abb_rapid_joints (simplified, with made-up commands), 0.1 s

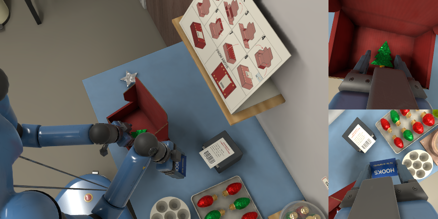R joints -25 4 119 -24 -106 47, 486 -123 188, 39 -24 -89, -53 -85 0, 72. L joints -28 -19 112 -20 -67 40, 410 120 43, 54 7 -84, 14 -99 0, 69. Torso joints 740. Base. Camera 289 -461 1479, 18 39 -90, 88 -48 -3
T_ROB_R: MoveAbsJ [-24.8,4.3,118.8,-23.6,-105.8,46.7], v10, fine, tool0;
T_ROB_R: g_MoveTo 72.1;
T_ROB_L: MoveAbsJ [-28.1,-18.9,112.4,-20.2,-67.0,39.7], v10, fine, tool0;
T_ROB_L: g_MoveTo 69.1;
Set_torso [739.6];
Set_base [0.0,0.0,0.0];

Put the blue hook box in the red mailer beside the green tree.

T_ROB_R: MoveAbsJ [-29.7,4.2,117.7,-25.0,-108.8,53.0], v200, fine, tool0;
T_ROB_R: g_MoveTo 70.6;
T_ROB_L: MoveAbsJ [-22.6,-20.7,121.0,-16.2,-73.6,32.2], v400, fine, tool0;
Set_base [0.2,0.0,0.0];
